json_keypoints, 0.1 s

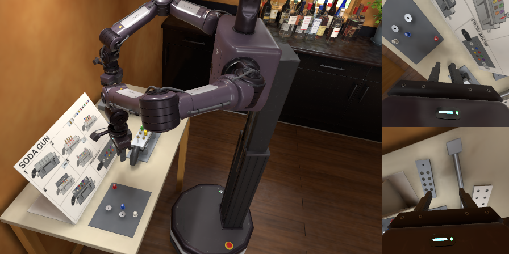R 565 -202 1016, 0 0 -100, -45 -89 0, 68. L 480 174 989, 0 0 -100, 49 -87 0, 25. Base. Camera 314 929 1812, -9 -75 -66, -100 5 9
{"right": {"points": [565.0, -201.9, 1136.3, 584.9, -162.1, 1016.4, 545.4, -241.2, 1016.2]}, "left": {"points": [480.2, 174.0, 1109.5, 491.1, 154.4, 989.4, 469.2, 193.8, 989.5]}, "base": [0.0, 0.0, 0.000]}

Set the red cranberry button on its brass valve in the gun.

{"right": {"points": [565.3, -201.2, 1136.2, 585.0, -161.5, 1016.2, 545.6, -240.7, 1016.1]}, "left": {"points": [498.3, 211.6, 1101.5, 509.3, 192.3, 981.5, 487.4, 231.6, 981.6]}}
